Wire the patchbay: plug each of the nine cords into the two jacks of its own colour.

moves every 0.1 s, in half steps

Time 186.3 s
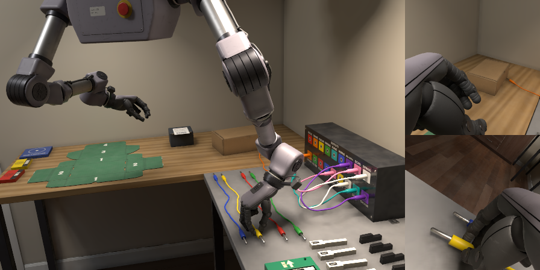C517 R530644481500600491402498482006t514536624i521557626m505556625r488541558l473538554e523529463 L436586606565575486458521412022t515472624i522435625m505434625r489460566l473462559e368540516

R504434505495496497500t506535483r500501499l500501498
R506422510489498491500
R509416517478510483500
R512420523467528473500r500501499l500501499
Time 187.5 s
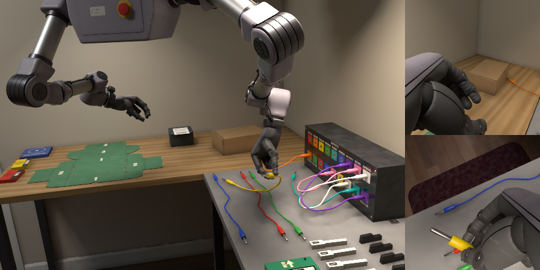C517 R543607495522568430433563539006t514536624i521557626m505556625r488543556l472540551e541511459 L436586606565575486458521412022t515472624i522435625m505434625r489460566l473462559e368540516

R541486541490570448500
R541488541494570449500t507535483i498478490
R542492540497572448500
R541494537501572450500
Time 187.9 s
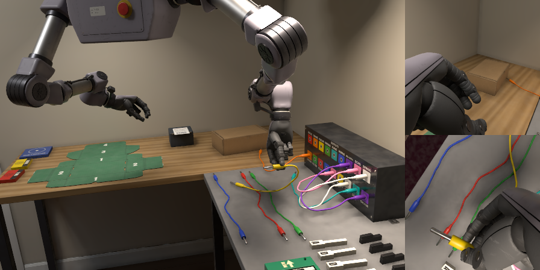C517 R552604505503557418493582557006t514536624i521557626m505556625r488543556l472540551e544514463 L436586606565575486458521412022t515472624i522435625m505434625r489460566l473462559e368540516

R541496537504572452500
R542496535506572453500
R540498534509572452500
R539498533510572453500
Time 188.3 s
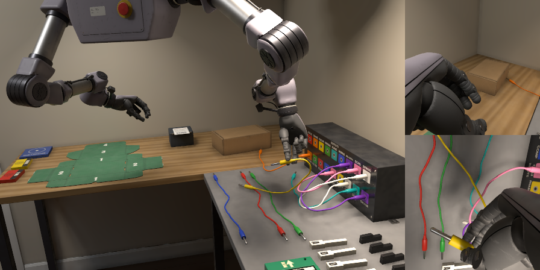C517 R560603512481563424549573548006t514536624i521557626m505556625r488543556l472540551e545517465 L436586606565575486458521412022t515472624i522435625m505434625r489460566l473462559e368540516

R537500532511572456500
R538502530515572458500
R534504528517572457500
R533504527519572458500
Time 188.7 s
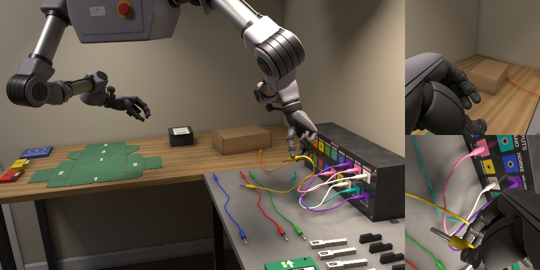C517 R568604520468578445586548518006t514536624i521557626m505556625r488543556l472540551e543521468 L436586606565575486458521412022t515472624i522435625m505434625r489460566l473462559e368540516

R533506527520574456500
R533508527522574457500
R529512526522574460500
R528514525524574461500
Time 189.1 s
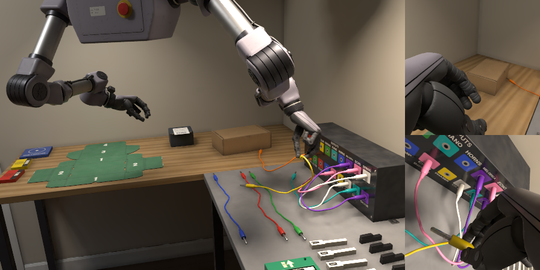C517 R574606527472593475594521474006t514536624i521557626m505556625r488543556l472540551e538529471 L436586606565575486458521412022t515472624i522435625m505434625r489460566l473462559e368540516

R525518521523576463500
R522522519522576464500
R520528518521576463500
R516534516518576464500
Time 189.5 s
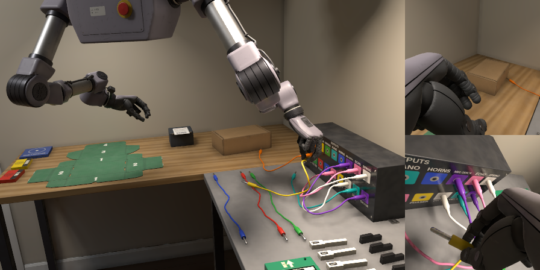C517 R579610531489599499575508434006t515536624i521557626m505556625r488543556l472540551e531538478 L436586606565575487458521412022t515472624i522435625m505434625r489460566l473462559e368540516

R514546512513574468500
R516556509505566475500
R518564505497554485500
R517568503490542494500
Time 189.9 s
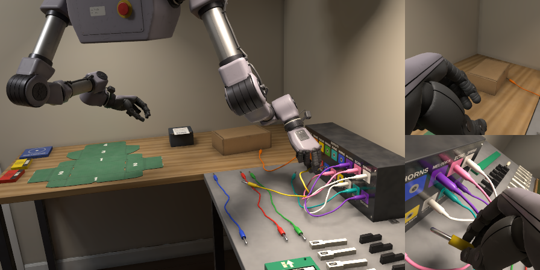C517 R584621534511599506535501406006t515536624i521557626m505556625r488543556l472540551e525549493 L436586606565575487458521412022t515472624i522435625m505434625r489460566l473462559e368540516

R513554501487526502500
R509536500490516506500t507534484i498477489m500485492
R505520498494508503500
R501508498
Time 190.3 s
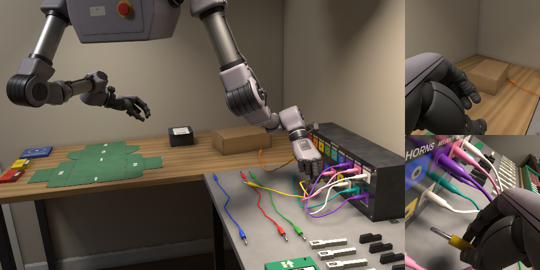C517 R586631534510599496517494402006t515536624i521557626m505555625r488543556l472540551e526552506 L436586606565575487458521412022t515472624i522435625m505434625r489460566l473462559e368540516

hold
hold
hold
R511500501
